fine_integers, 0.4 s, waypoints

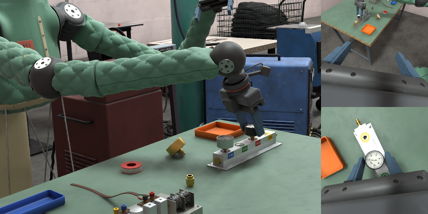R 1112 -124 915, 14 35 -93, 92 -38 0, 50. L 730 346 1167, 36 -79 -49, -93 -29 -21, 110. Camera 1709 -1351 1316, -57 79 -24, 82 58 -4
111236,-12423,91455,-24042,-16038,-4683,4976,73037,34640,116724,18323,-15315,12542,11000

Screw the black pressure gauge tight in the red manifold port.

111153,-12365,91478,-21753,-18568,-4201,3276,72956,34626,116808,18323,-15327,12552,11000
